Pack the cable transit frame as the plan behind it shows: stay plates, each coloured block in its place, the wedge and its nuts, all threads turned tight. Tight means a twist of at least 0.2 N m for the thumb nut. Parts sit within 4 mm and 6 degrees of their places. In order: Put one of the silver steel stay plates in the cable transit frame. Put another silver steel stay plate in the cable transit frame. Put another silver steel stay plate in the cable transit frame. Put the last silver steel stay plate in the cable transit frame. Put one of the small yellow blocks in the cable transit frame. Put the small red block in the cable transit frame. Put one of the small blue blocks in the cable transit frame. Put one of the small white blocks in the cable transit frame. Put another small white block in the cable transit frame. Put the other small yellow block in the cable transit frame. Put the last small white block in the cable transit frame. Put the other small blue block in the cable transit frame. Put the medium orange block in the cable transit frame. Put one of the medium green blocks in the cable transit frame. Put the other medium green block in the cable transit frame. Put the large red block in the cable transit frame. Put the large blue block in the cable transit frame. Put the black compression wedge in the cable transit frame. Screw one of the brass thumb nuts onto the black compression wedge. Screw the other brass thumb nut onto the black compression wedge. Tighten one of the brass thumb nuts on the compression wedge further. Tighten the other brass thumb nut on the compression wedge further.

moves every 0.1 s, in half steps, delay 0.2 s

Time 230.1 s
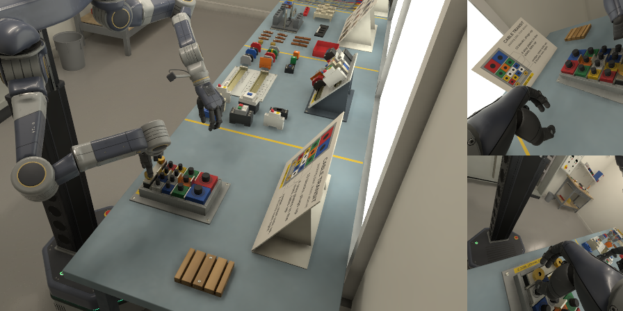C539 R445716494500600500467500594032t515523624i524570625m506570625r490540566l479539559e390671434 L489706548499600499436500577036t514478624i524428626m506428626r490460566l479461559e460642645

hold
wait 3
R500498500
hold
hold
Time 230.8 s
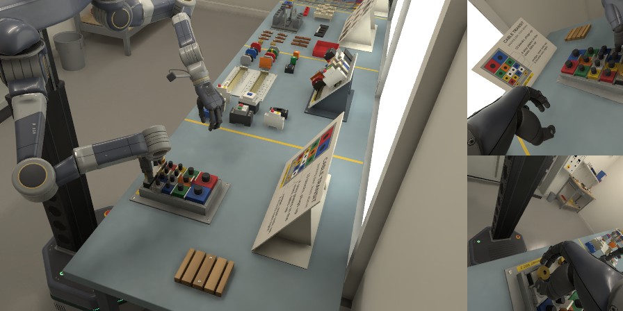C539 R445718494500600499467501594032t515523624i524570625m506570625r490540566l479539559e390671434 L489706548499600499436500577036t514478624i524428626m506428626r490460566l479461559e460641645

hold
Rt500504500i500496500m500495500
hold
Rt500504500i500496500m500495500
Rt500504500i500496500m500495500
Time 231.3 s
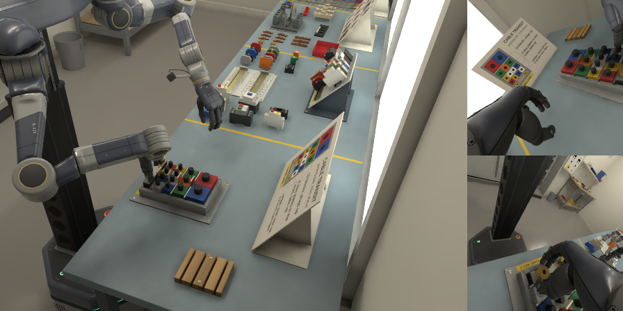C539 R445718493500600499467501594026t515526624i524567625m506567625r490540566l479539559e391671434 L489706548499600499436500577036t514478624i524428626m506428626r490460566l479461559e460641645

Rt500499500i500496500m500495500
Ri500496500m500499500
Ri500496500
Rt500501500i499500500m500498499
Rt501516496i498494498m500491497r500500498l500500499
